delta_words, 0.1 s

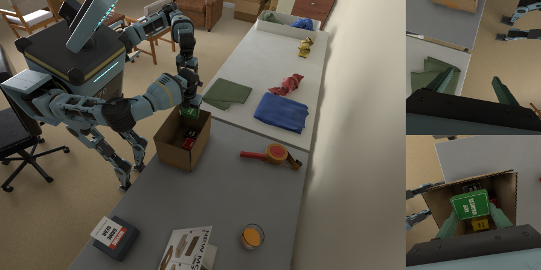R -45 701 699, 0 100 1, 93 0 -36, 69. L -67 673 969, 0 100 0, -92 0 39, 89. Base. Camera 905, 2 78 63, 100 -3 0

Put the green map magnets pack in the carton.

R down 46 tipaway 0 close 10 L near 1 B500500500
